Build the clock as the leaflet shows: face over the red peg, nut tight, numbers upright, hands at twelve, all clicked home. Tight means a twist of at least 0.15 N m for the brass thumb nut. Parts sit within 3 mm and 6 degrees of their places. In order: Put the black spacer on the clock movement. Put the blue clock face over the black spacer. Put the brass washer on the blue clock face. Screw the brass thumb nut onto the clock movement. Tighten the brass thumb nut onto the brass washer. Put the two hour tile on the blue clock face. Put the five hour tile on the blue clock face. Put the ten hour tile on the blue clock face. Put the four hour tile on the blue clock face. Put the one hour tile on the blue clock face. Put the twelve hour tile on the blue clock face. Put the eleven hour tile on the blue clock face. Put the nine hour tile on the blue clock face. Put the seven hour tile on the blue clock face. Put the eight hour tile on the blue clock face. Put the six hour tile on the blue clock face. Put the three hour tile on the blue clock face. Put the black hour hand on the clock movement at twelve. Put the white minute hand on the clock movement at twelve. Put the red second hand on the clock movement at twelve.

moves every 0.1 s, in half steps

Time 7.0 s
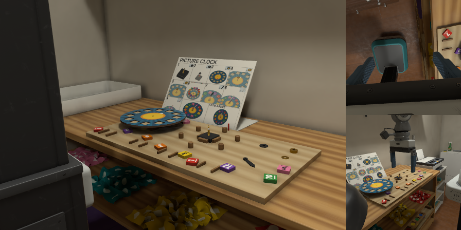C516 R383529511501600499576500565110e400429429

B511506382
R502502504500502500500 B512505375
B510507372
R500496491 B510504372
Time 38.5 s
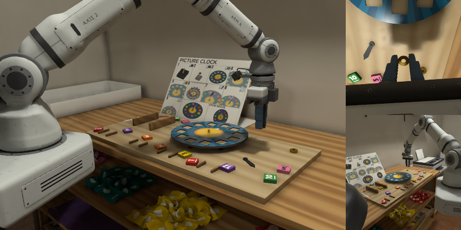C516 R564578481501600500556500583020e490467454

R402500579501482502500
R402500579500482500500
R403500576500482500500
R410500569501482502500
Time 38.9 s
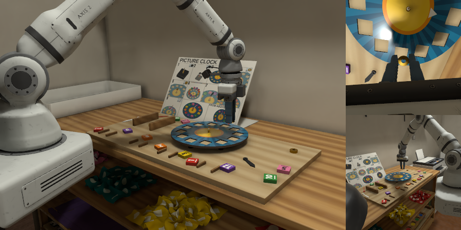C516 R543578497501600500545500589020e479459462

R422502561501484502500
R438512550501488502500
R456522536500492500500
R477524520500496500500
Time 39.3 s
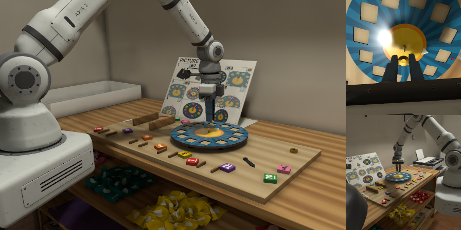C516 R529580508500600500536500593020e473457469

R490520508
R498514501
R500506500
hold
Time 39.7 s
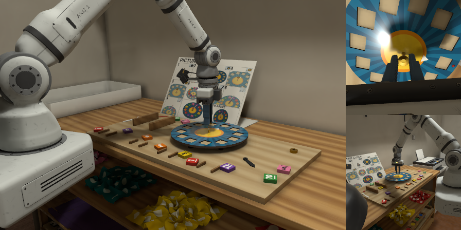C516 R528584509500600500536500593020e474459470

hold
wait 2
R500502500
R502506499
R502510499
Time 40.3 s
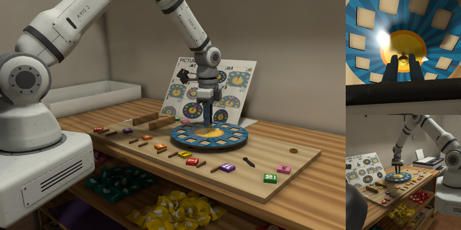C516 R528584509500600500536500593020e474459470

R502512499
R500512500
R500512500
R500510500
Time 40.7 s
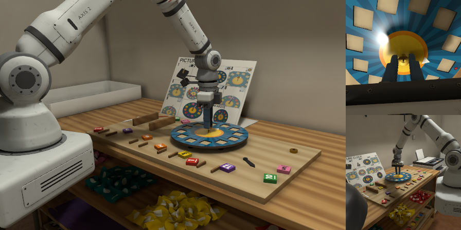C516 R528587509500600500536500593020e475460471

R500510500
R500510500
R500512500
R500512500
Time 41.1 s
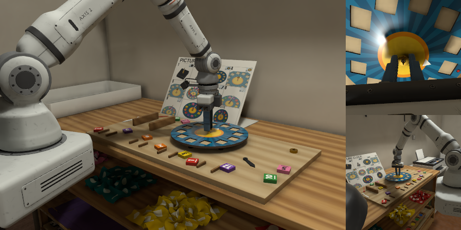C516 R528589509500600500536500593020e476462471

R500500500
hold
hold
hold
hold
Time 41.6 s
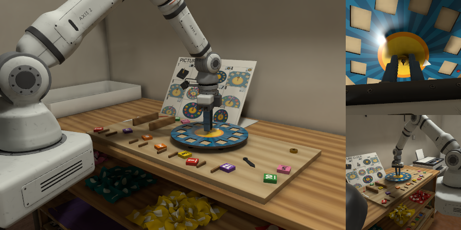C516 R528589509500600500536500593020e476462471

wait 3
R500500500
hold
R497500499
hold
R499500498
R501500497
